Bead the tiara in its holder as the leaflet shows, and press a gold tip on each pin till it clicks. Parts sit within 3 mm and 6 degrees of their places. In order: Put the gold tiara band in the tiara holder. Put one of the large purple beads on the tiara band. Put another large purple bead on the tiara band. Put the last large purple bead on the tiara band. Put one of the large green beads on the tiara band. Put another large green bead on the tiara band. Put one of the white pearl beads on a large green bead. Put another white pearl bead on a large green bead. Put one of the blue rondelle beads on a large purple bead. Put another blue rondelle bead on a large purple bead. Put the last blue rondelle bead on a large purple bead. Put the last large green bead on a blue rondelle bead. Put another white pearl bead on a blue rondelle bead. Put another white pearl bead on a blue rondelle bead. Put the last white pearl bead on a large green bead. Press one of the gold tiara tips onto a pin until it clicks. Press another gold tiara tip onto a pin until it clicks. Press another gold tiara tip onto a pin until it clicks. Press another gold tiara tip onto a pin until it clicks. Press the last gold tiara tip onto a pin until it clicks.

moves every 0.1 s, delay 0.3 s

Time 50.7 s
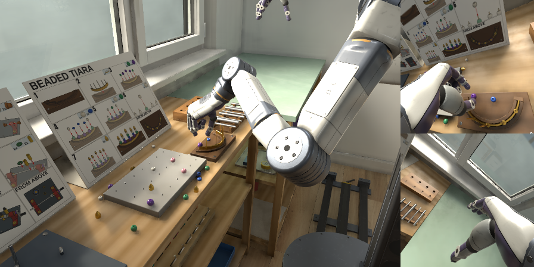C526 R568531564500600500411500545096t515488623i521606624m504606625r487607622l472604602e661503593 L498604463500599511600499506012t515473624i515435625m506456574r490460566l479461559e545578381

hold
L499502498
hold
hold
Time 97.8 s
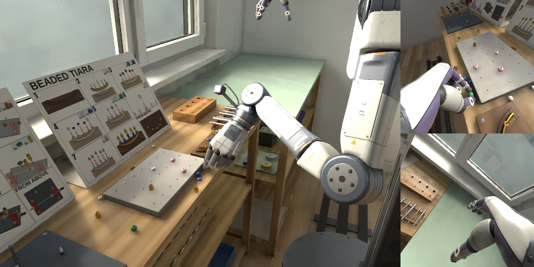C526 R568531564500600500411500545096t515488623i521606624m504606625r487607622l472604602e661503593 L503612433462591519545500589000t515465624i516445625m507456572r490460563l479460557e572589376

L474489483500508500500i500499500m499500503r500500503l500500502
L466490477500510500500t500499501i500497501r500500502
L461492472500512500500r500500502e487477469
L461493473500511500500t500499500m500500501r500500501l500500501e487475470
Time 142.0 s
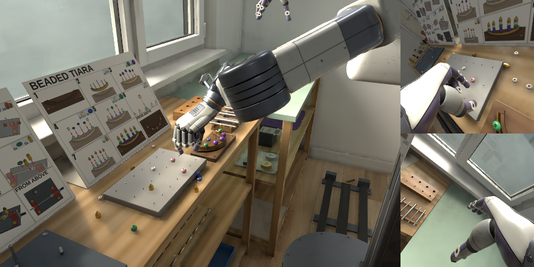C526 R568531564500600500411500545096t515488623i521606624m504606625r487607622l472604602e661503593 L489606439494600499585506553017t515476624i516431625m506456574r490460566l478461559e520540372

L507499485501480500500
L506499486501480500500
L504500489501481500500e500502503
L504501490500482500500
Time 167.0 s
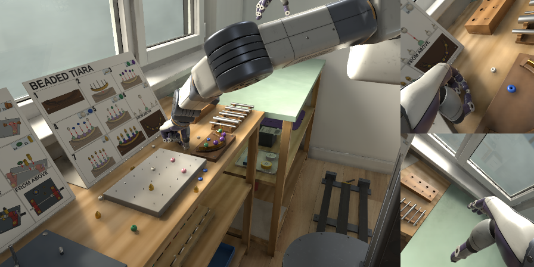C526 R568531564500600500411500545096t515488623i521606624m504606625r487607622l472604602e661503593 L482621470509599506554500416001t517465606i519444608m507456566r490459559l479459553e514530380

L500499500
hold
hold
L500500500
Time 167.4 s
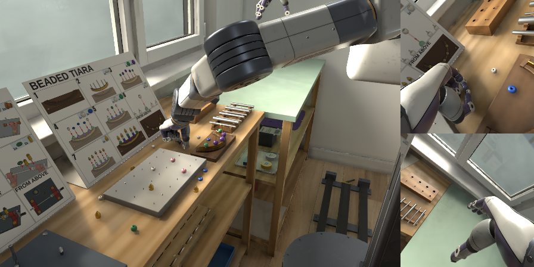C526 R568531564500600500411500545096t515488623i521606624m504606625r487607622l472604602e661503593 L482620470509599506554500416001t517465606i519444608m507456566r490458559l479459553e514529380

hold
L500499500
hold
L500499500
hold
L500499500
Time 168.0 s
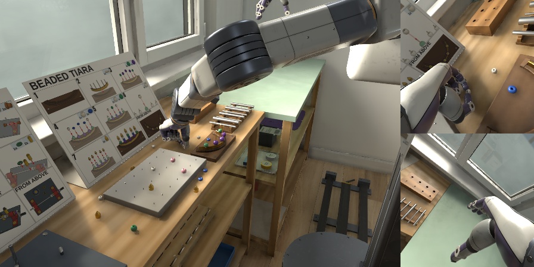C526 R568531564500600500411500545096t515488623i521606624m504606625r487607622l472604602e661503593 L482619470509599506554500416000t518465606i519444608m507456566r490458559l478459554e514529380

hold
L500499500
L500499500
hold
L500499500
hold
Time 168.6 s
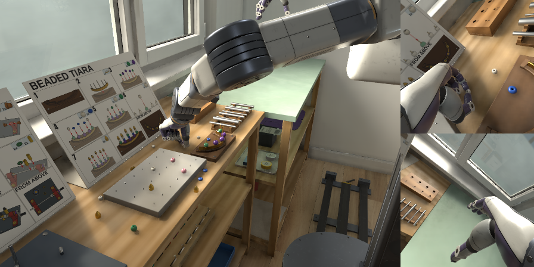C526 R568531564500600500411500545096t515488623i521606624m504606625r487607622l472604602e661503593 L482619470509599506554500416000t518465606i519444608m507456566r490458559l478459554e514529379

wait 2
L500494500
L501488499
L504481497
L509479493
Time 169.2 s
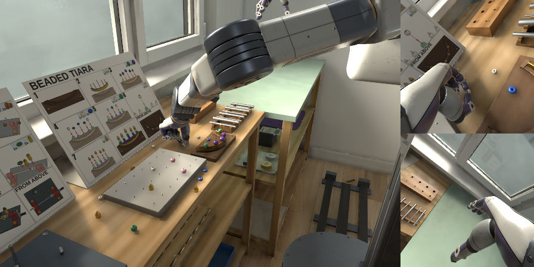C526 R568531564500600500411500545096t515488623i521606624m504606625r487607622l472604602e661503593 L482618470509599506554500416000t518465606i519444608m507456566r490458559l478459554e514528379

L516478488500498500500
L523479482500496500500
L529478477500495500500e517491467
L531478474500496500500i500504497e519489467
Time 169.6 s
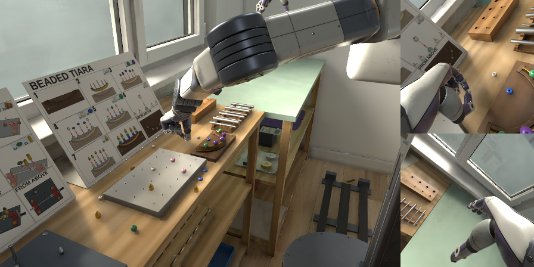C526 R568531564500600500411500545096t515488623i521606624m504606625r487607622l472604602e661503593 L484612468509599506555500416000t518465606i519444608m507456566r490458559l478459554e515526376

L529483476500496500500i500505497m500500499r499500499l500500499
L525490480500497499500t501496499m500499498r499499498l500500498
L517501487500498499500t501495498i501505497l500499498
L510508493i501504498m500499498r500499498
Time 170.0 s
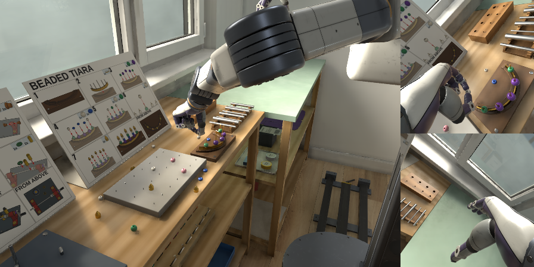C526 R568531564500600500411500545096t515488623i521606624m504606625r487607622l472604602e661503593 L496602458508599507560501420000t518465606i519444607m507456566r490458559l478459554e523522361

L504509498t500498500i500503499m500500499r500500499
Lm500501501r500500501l501501501
Lm500501502
Lt500497499r500501502
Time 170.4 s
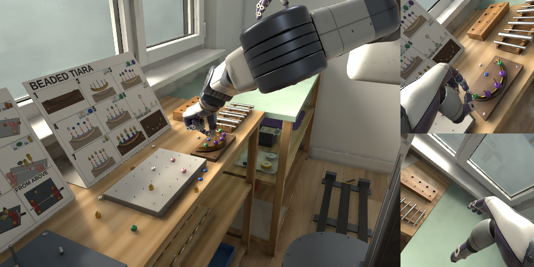C526 R568531564500600500411500545096t515488623i521606624m504606625r487607622l472604602e661503593 L501604454508599507562500421000t518465606i519444608m507455564r490457557l478458552e526523357

hold
L499501500
L498504500
L498506500
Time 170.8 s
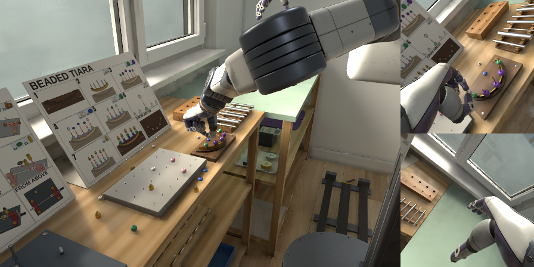C526 R568531564500600500411500545096t515488623i521606624m504606625r487607622l472604602e661503593 L501604454508599507562500421000t518465607i519445608m507456566r490458559l479459553e526523357

L499506500
L500508500
L500511500
L500511500t500498499i500502499
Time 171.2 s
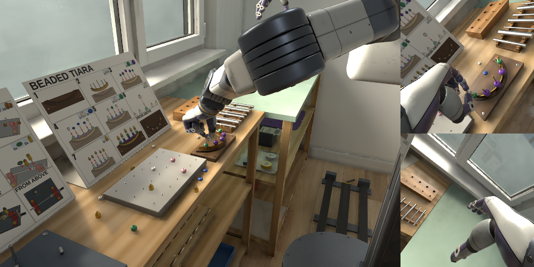C526 R568531564500600500411500545096t515488623i521606624m504606625r487607622l472604602e661503593 L500606455508599507561500421000t518465607i519445608m507456566r490459559l479459553e525523358

Lt500501500i500501500
Lt500502500i500498500
Lt500504500i499495500
Lt500506500i499491499m500500502r500500502l500500502
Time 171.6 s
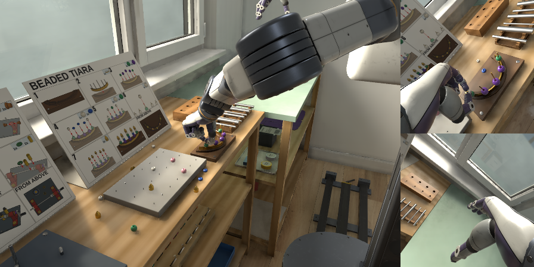C526 R568531564500600500411500545096t515488623i521606624m504606625r487607622l472604602e661503593 L500609455508599507562500421000t518466607i519445608m507456566r490459559l479459553e525525358

Lt500504500m500501505r500502503l500500503
Lt500501500m500500506r500502503l500500503
Lm500500505r500502503
Lm499500504r500500502l500500502
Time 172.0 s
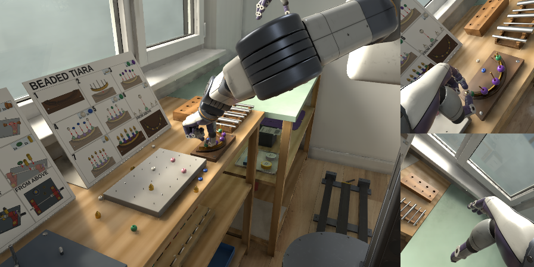C526 R568531564500600500411500545096t515488623i521606624m504606625r487607622l472604602e661503593 L500609455508599507562500421010t518471607i518437607m507456568r490459561l478460555e525525358

Lr500500502
Lr500500502
Lr500500502l500500501
hold
L500499500r500499501
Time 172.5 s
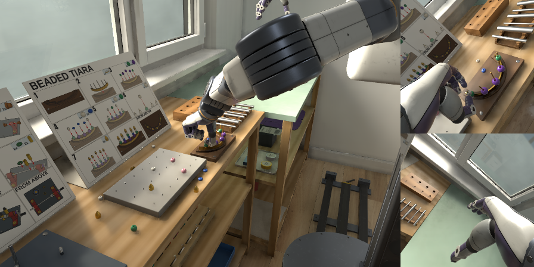C526 R568531564500600500411500545096t515488623i521606624m504606625r487607622l472604602e661503593 L500609455508599507562500421010t518471607i518435607m506457574r490461564l478460558e525525358

L500493500l501501501
L499487502
L498485509500503500500
L497489515499507500500
L497495518499513500500
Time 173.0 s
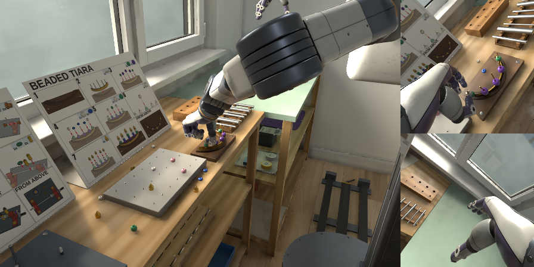C526 R568531564500600500411500545096t515488623i521606624m504606625r487607622l472604602e661503593 L500607455508599507561500421010t518471607i518435607m506457574r490460566l479460559e525524358

L497499518500517500500
L496502519500519500500e484488522
L496503522500519500500
L495504524500520500500
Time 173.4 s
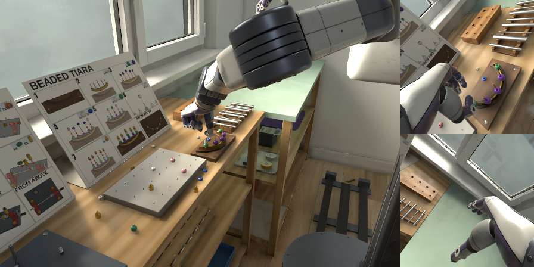C526 R568531564500600500411500545096t515488623i521606624m504606625r487607622l472604602e661503593 L499604460509599505552500415010t518471607i518435607m506457574r490460566l479460559e522523361

L495506524500520500500
L495506525500520500500
L495505525500520500500
L496505522500520500500
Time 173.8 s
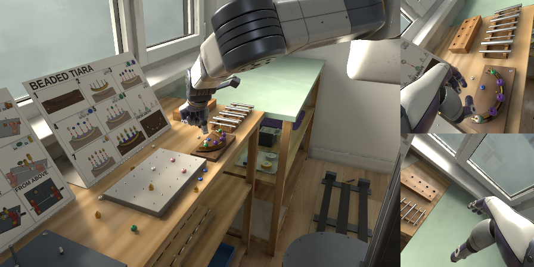C526 R568531564500600500411500545096t515488623i521606624m504606625r487607622l472604602e661502593 L498605468510599502528500404010t518471607i518435607m506457574r490460566l479460559e516519371

L497505518501519500500
L498509516501516500500
L498512516501512500500
L498515512
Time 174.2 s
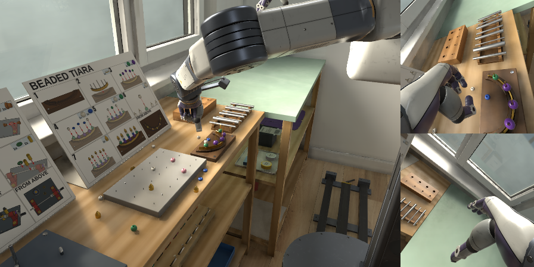C526 R568531564500600500411500545096t515488623i521606624m504606625r487607622l472604602e661502593 L496608478511599499499500400010t518471607i518435607m506457574r490460566l479460559e511525384

L498516508
L499511503
L500505501
Le499495500
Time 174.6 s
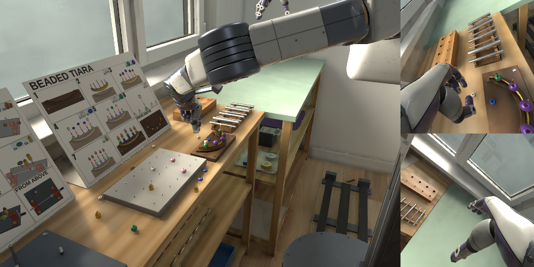C526 R568531564500600500411500545096t515488623i521606624m504606625r487607622l472604602e661502593 L495612482511599499488500401010t518471607i518435607m506457574r490460566l479460559e511530389

hold
hold
hold
L500506501
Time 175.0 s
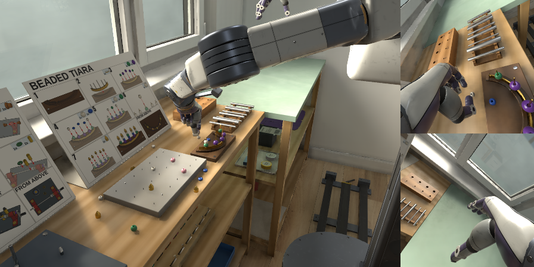C526 R568531564500600500411500545096t515488623i521606624m504606625r487607622l472604602e661502593 L495614483511599499488500401010t518471607i518435607m506457574r490460566l479460559e511532391

L500513501
L501518501
L501516500
L501510500
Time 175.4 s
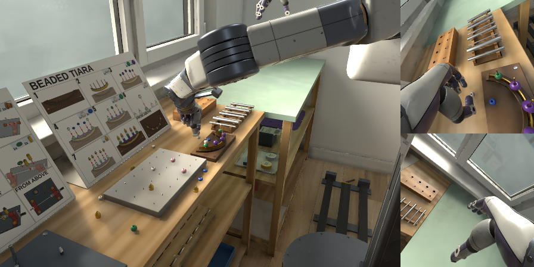C526 R568531564500600500411500545096t515488623i521606624m504606625r487607622l472604602e661503593 L495615483511599499489500401010t518471607i518435607m506457574r490460566l479460559e510531391

hold
hold
Lt500495500i501504501
hold
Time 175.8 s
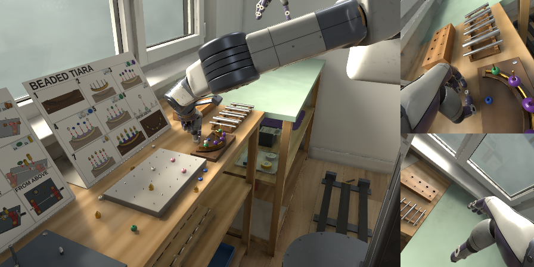C526 R568531564500600500411500545096t515488623i521606624m504606625r487607622l472604602e661503593 L495620483511599499489500401009t518471607i518435607m506457574r490460566l479460559e511535393

Li500505500
Li500505500
Li500505500
Lt500503500i501505500
Lt500502499i500501499
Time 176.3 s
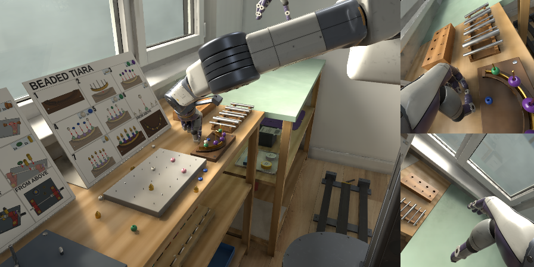C526 R568531564500600500411500545096t515488623i521606624m504606625r487607622l472604602e661503593 L495620483511599499488500401003t518466607i518439608m506457574r490460566l479460559e511535393

Lt500499498i500502498r500500499
Lt500495498i500503498m500500497r500500497l500500498
Lt500493498i501506498
Lm500500497r500500497l501500497
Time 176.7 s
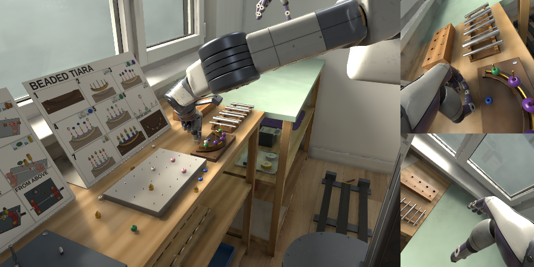C526 R568531564500600500411500545096t515488623i521606624m504606625r487607622l472604602e661503593 L496621483511599499489500401003t518468606i519443608m506457574r490460566l479460559e511535393

Lm500500497r500500497
Lt501494498i501506497m501500497l501499498
Lm500500497r500500497l500500498
Lm500500497l500500498
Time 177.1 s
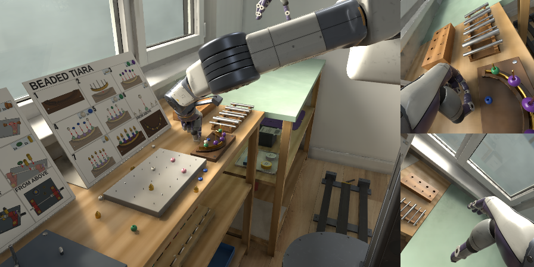C526 R568531564500600500411500545096t515488623i521606624m504606625r487607622l472604602e661503593 L495621483511599499489500401000t517465606i519444608m506457571r490460563l479460557e511535393

Lm500500497r500499497l500500498
L500499500
L500497500m500500497r500499498l500499498
L500496500
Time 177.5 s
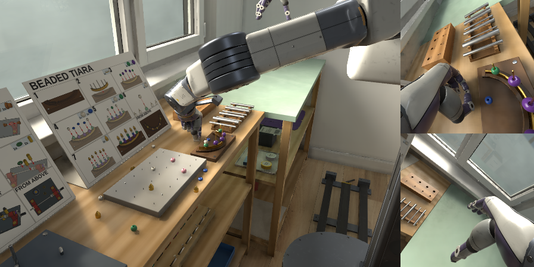C526 R568531564500600500411500545096t515488623i521606624m504606625r487607622l472604602e661503593 L495621483511599499489500401000t518465606i519444608m506457567r490460560l479460554e511535393

L500496500m500499498r500499498l500499498
L500497500
hold
Lm500499500r499498499
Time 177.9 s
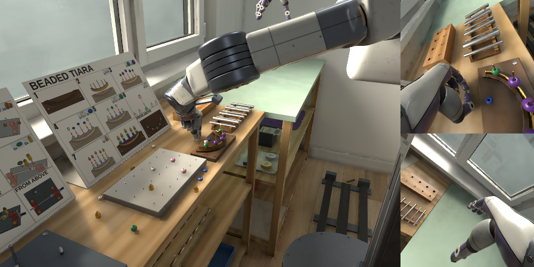C526 R568531564500600500411500545096t515488623i521606624m504606625r487607622l472604602e661503593 L495619483511599499489500401000t518465606i519444608m506457564r490459557l478459552e511534392

hold
hold
L500494500
L501487500
L504483499500499500500
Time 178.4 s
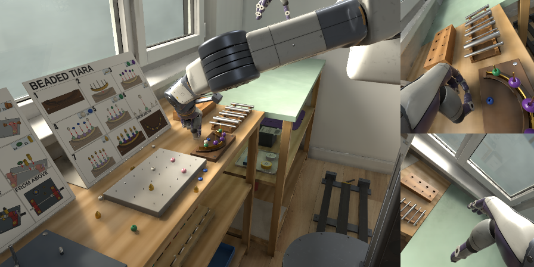C526 R568531564500600500411500545096t515488623i521606624m504606625r487607622l472604602e661503593 L495619483511599499489500401000t518465606i519444608m506455563r490457556l478459551e511534392

L506484499500496500500
L507488498500491500500
L506492498500487500500e498479493
L507494498499483500500e497475496
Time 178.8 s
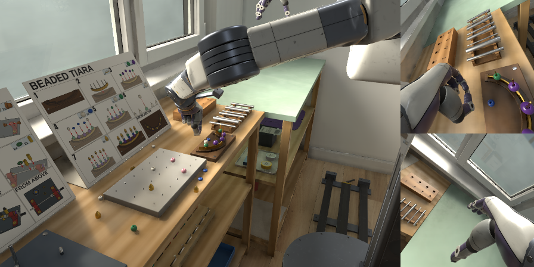C526 R568531564500600500411500545096t515488623i521606624m504606625r487607622l472604602e661503593 L497614483511599499490500400000t518465606i519444608m506455563r490457556l478459551e511531390

L507494498499481500500
L509493498500481500500
L511493497500481499500e501487493
L512492497500482499500e504502487
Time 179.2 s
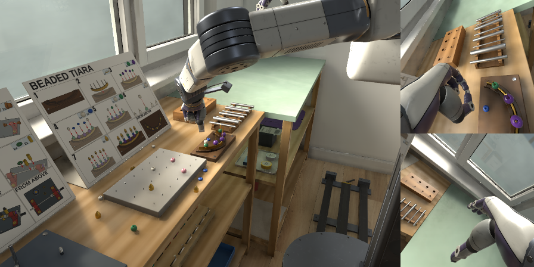C526 R568531564500600500411500545096t515488623i521606624m504606625r487607622l472604602e661503593 L499611482510599501508500400000t518465606i519444608m506455563r490457556l478459551e510525388

L511492497500481500500e507515482
L509493498500481500500
L509492498500480500500
L510493498500480500500
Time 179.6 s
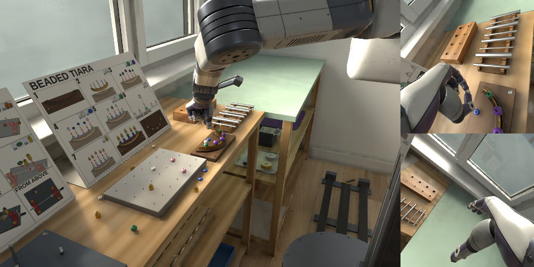C526 R569531564500600500411500545096t515488623i521606624m504606625r487607622l472604602e661502593 L503608481510599503532499405000t518465606i519444608m506455563r490457556l478459551e510519386

L510492497500481501500
L510492498500481500500
L510493498500481500500
L509495498500481500500
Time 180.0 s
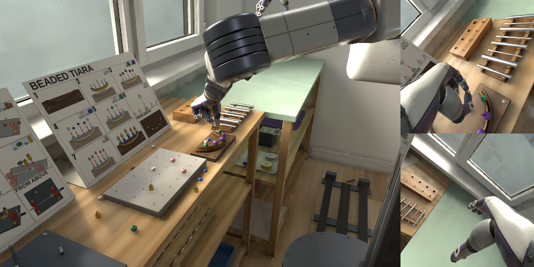C526 R568531564500600500411500545096t515488623i521606624m504606625r487607622l472604602e661503593 L507605480508599506558500419000t518465606i519444608m506455563r490457556l478459551e513528379

L507495498500481500500
L505497499500483500500e498505508
L505499499500485500500e498505509
L506503499499491500500
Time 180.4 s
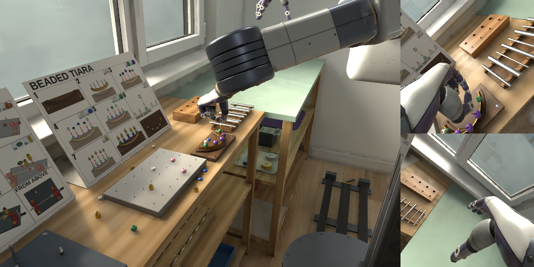C526 R568531564500600500411500545096t515488623i521606624m504606625r487607622l472604602e661503593 L510603480507599508575500433000t518465606i519444608m506455563r490457556l478459551e514531379

L507507498
L505506499
L503504499
hold
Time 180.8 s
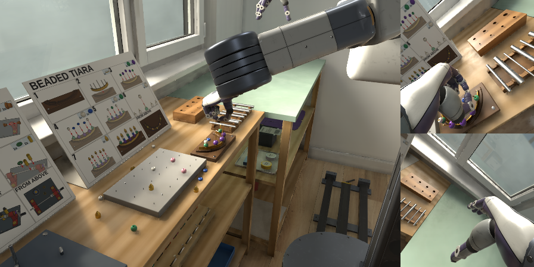C526 R568531564500600500411500545096t515488623i521606624m504606625r487607622l472604602e661503593 L512603479506599509585500447000t518465606i519444608m506455563r490457556l478459551e514533382

hold
hold
L500503500
L499506500
L499507500
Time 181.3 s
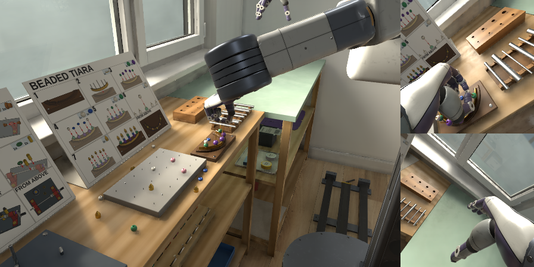C526 R568531564500600500411500545096t515488623i521606624m504606625r487607622l472604602e661503593 L513604479506599509585500447000t518465606i519444608m506455563r490457556l478459551e514535382

L499507500
L500510500
L501512500t500496498i501505497
L500509500t500499499i500502499
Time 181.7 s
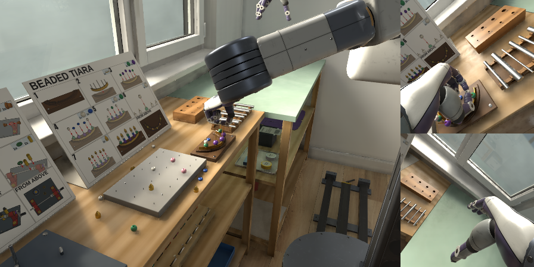C526 R568531564500600500411500545096t515488623i521606624m504606625r487607622l472604602e661503593 L513606479506599509585500447000t518465606i519444608m506455563r490457556l478459551e514536382

Lt500501500i500499500
L500501500t500504501i499497500
Lt500505502i499495500
Lt500507501i499491500m500501505r500502504l500500503
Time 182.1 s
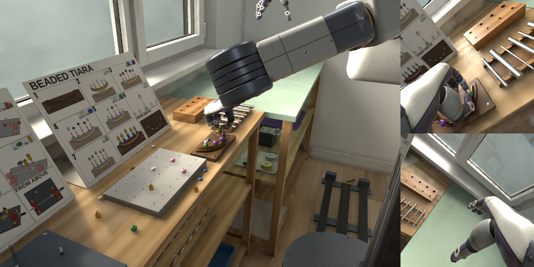C526 R568531564500600500411500545096t515488623i521606624m504606625r487607622l472604602e661503593 L513610479506599509585500447001t518465606i519444608m506455563r490457556l478459551e515538383

Lt500503500i499494500m500502507r500501504l500501503
Lt500501499m500502508r500502507l501502506
Lt500499499m500500506r500500504l500501504
Lm500499504r500500504l500500503
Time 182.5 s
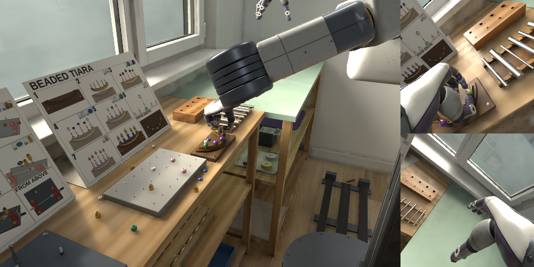C526 R568531564500600500411500545096t515488623i521606624m504606625r487607622l472604602e661503593 L513610479506599509585500447010t518472607i518437608m506456566r490458558l478459552e515538383

Lr500500502l500500502
Lr500500502
Lm500500501
Lr500500501l501500501
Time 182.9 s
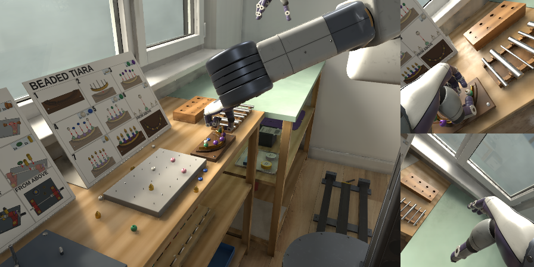C526 R568531564500600500411500545096t515488623i521606624m504606625r487607622l472604602e661503593 L513610479506599509585500447011t518471606i517435608m506456573r490459564l478460558e515538383

L500496500r500501501
L500489500
L499481500r500501501l500501501
L498474499500502500500
L496476498500507500500e498480490
L495486497501513500500
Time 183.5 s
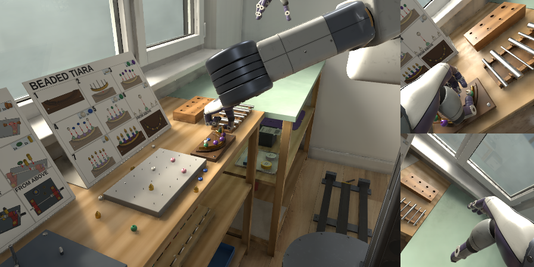C526 R568531564500600500411500545096t515488623i521606624m504606625r487607622l472604602e661503593 L513608479506599509585500447010t518471606i517435608m506456574r490460565l479460559e515537382

L495496497500517500500
L495501496500519500500
L494501496500520500500
L493502496500520500500
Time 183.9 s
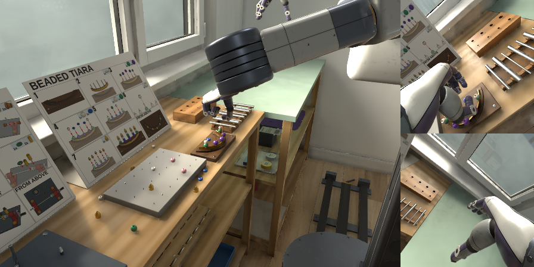C526 R569531564500600500411500545096t515488623i521606624m504606625r487607622l472604602e661503593 L512600478506599509580500440010t518471606i517435608m506456574r490460566l478461560e514531379

L493502496500520500500
L494502496500519500500
L494502496500520500500e498483499
L493502496501520500500e496479504
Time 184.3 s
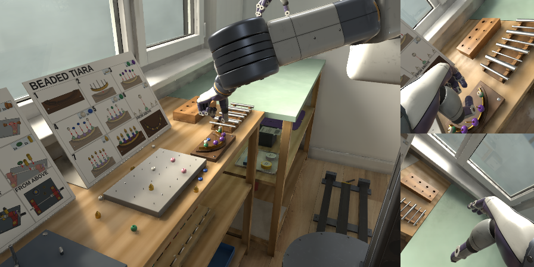C526 R568531564500600500411500545096t515488623i521606624m504606625r487607622l472604602e661503593 L509600477508599506559500419010t518471606i517435608m506456574r490460566l478461560e515525375

L493502496501520500500e495478507
L493503496500519500500e495482508
L494503497500519500500e496490508
L495503497500520500500
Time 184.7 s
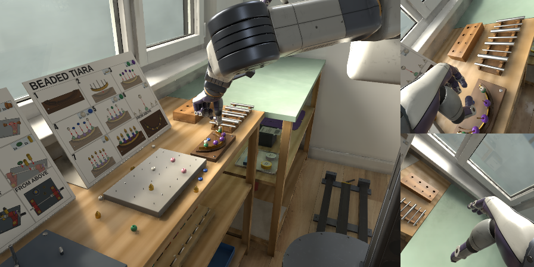C526 R568531564500600500411500545096t515488623i521606624m504606625r487607622l472604602e661503593 L507601475510599504536500407010t518471606i517435608m506456574r490460566l478461560e514518375

L496507497500517500500
L496515497500513500500
L496521497500508500500
L498521499
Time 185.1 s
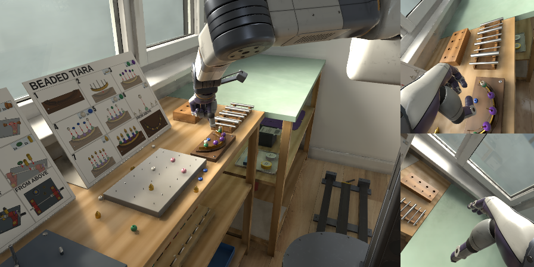C526 R568531564500600500411500545096t515488623i521606624m504606625r487607622l472604602e661503593 L505602474510599501511500401010t518471606i517435608m506456574r490460566l478461560e513517378

L499516500
L500508500
hold
hold
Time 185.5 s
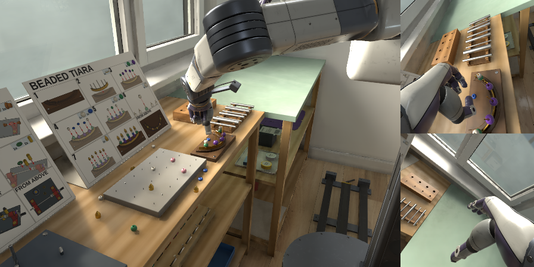C526 R568531564500600500411500545096t515488623i521606624m504606625r487607622l472604602e661503593 L504610473510599500502500400010t518471606i517435608m506456574r490460566l478461560e513522379

L500506499e499500503
L500513499
L500517499
L500516500
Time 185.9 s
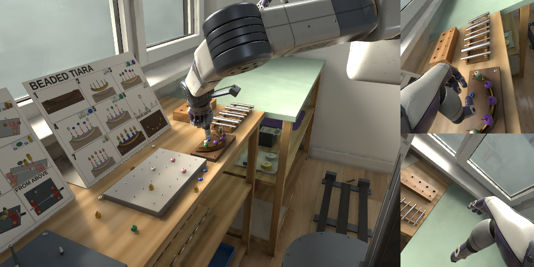C526 R568531564500600500411500545096t515488623i521606624m504606625r487607622l472604602e661503593 L504611473510599500502500400010t518471606i517435608m506456574r490460566l478461560e513523379

L500510500
hold
hold
Lt500495500i501505500
